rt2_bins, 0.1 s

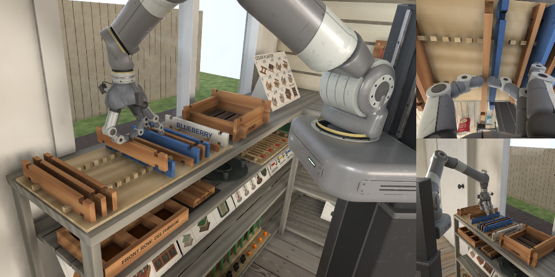R 589 -198 93, -4 -4 -100, -64 -77 5, 5, tips 0 -16 158, 30 103 173, 0 12 161, -30 104 173. Base. Camera 434 618 448, -9 -92 -39, -100 7 6

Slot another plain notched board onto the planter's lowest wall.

0 127 127 134 128 128 128 255 128 128 128 128 128 128 128 128 128 128 124 131 128 128 128
